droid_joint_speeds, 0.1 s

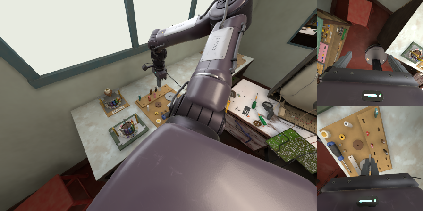R joints 5 119 -31 98 -61 25 -136, 339 -579 148, 0 0 -100, 78 -62 0, 5. L joints 147 26 -133 95 -75 48 146, 494 180 336, 0 0 -100, 0 -100 0, 110. Torso joints 726. Base. Head -63 50. Camera 89 -71 612, 28 -57 -77, -89 -45 0

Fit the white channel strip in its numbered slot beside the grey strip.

[0.13, -0.11, 0.52, 0.66, -0.41, -0.24, 1.60, 1.00, 0.00, 0.00, 0.00, 0.00, 0.00, 0.00, 0.00, 0.00, 0.000, 0.000, 0.000, 0.00, 0.00, 0.00]
